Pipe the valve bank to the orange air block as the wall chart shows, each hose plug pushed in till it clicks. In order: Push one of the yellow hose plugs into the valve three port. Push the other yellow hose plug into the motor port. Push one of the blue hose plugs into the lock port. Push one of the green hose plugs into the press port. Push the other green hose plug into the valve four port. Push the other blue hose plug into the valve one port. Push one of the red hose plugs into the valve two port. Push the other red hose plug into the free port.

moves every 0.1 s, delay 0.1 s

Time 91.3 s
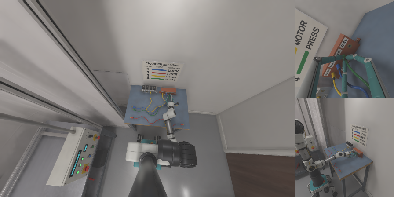C564 R568779398509533594496595468010t500486699i509505700m490505701e559752241

R498498495
R498498493e492500491
R498498494i498503497m503503496
Ri497506496m501507496
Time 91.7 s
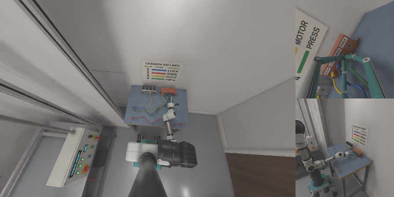C564 R568779394509532594497595468009t500486699i509502701m491501702e557752236

Ri498509496m500511496
R499499497i496506496m502509497
Ri497501499m502501500
Ri499496502m501495502
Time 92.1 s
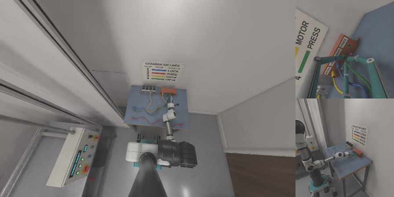C564 R568779394509531595497595469014t500486699i507510697m492511697e556752236

Ri501494503m500494502
hold
hold
Rm501497500
R499498499
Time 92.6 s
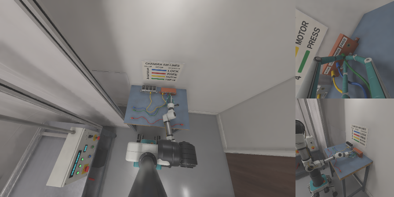C564 R568779394509531594497595469010t500486699i508505700m492507700e556752235

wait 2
Rt500496500i507504500m493501500
hold
Ri506503500
Rm497501500
R499499499
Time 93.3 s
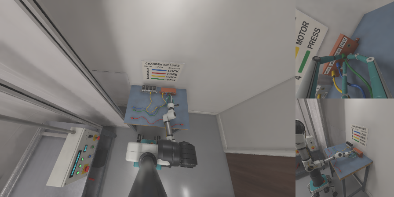C564 R568778394509531595497595469021t500482699i514509700m486508700e556752235

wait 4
R498490498498499500500
R496481495496498500500
R488467490492493500500
R477460485489487500500e583481503
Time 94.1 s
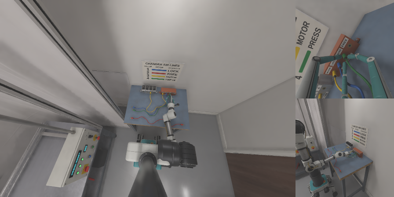C564 R568776393508533594497594467022t500482699i515509700m485508700e560751235

R466462481488482500500
R458471478488479499500
R451480476490477499500
R447485475492476498500e555471514
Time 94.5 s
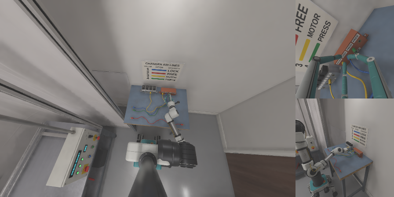C564 R558765388493544590503590456022t500482699i515509700m485508700e585745236

R444490474493476498500e544474515
R441492473494476498500e542472521
R440495472494476498500e540471526
R439497472495476498500e535472530
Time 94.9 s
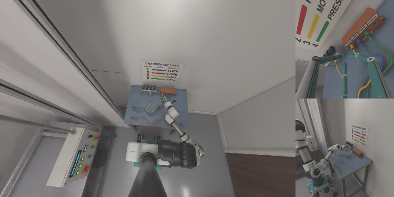C564 R538762379472551581518586452022t500482699i515509700m485508700e600737241

R439499473495477498500e530472534
R438500473496477498500e523476537
R438501473496477498500e519475542
R438503473496477498500e511479543
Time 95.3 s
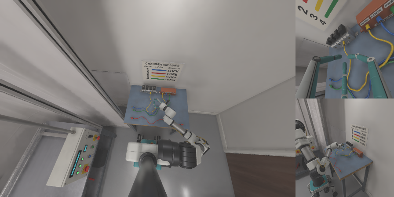C564 R517762369454556568532583454022t500482699i515509700m485508700e609729252

R438503473496477497500e507478548
R438504474497477497500e501479552
R437507474497477497500e498475558
R438511475497478497500e492475560
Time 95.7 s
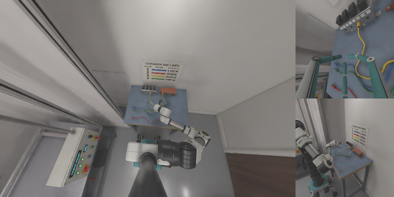C564 R495763360440561552546580461022t500482699i515509700m485508700e611723267

R440518476497478496500e486474562
R443524479497480496500e480474561
R452530484498483496500e477475555
R462532489498487497500e477479545
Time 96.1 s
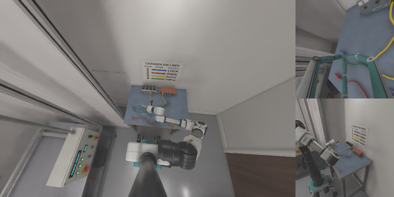C564 R475769350432564535558576471022t500482699i515509700m485508700e606716287

R475528493499492498500e483486531
R485520496e489492518
R493511498500498499500e495496509
R497504499e499497503
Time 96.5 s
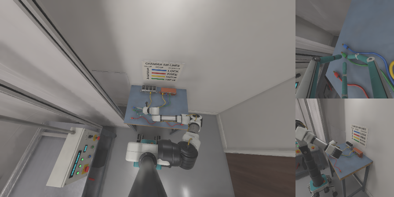C564 R465779347430567526563574477022t500482699i515509700m485508700e599711299

Re501498501
hold
hold
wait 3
R499500500
